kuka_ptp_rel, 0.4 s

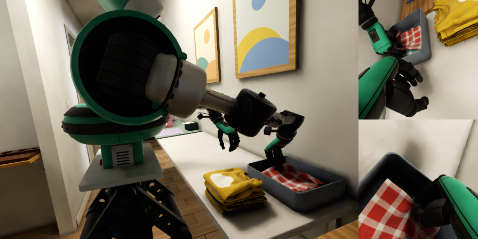R joints 68 -4 -64 29 75 -70 -67, 567 16 52, 2 -25 -97, -3 97 -25, 0, tips 16 43 123, 20 56 126, 3 54 125, -12 48 122, -28 50 110. L joints 64 66 -80 103 101 -46 -45, 446 205 107, 0 0 -100, -36 93 0, 30, tips 15 -24 124, 21 -69 125, 4 -69 126, -13 -70 121, -27 -72 109. Torso joints 329. Base. Camera 12 -543 408, 26 95 -16, 96 -27 -9

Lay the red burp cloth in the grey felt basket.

R: PTP_REL {A1 1.23, A2 1.27, A3 -5.82, A4 -0.60, A5 8.97, A6 2.09, A7 -1.88}
R: SET_thumb({thumb_x -5.0, thumb_y -38.1, thumb_z 17.6})
R: SET_index({index_x 1.4, index_y 26.3, index_z 9.6})
R: SET_middle({middle_x -0.5, middle_y 18.5, middle_z 5.3})
R: SET_ring({ring_x -0.7, ring_y 13.8, ring_z 0.1})
R: SET_little({little_x -0.1, little_y 11.9, little_z 0.0})
L: PTP_REL {A1 0.08, A2 0.01, A3 0.03, A4 0.06, A5 -0.03, A6 -0.07, A7 0.10}
L: GRIP(29.9)
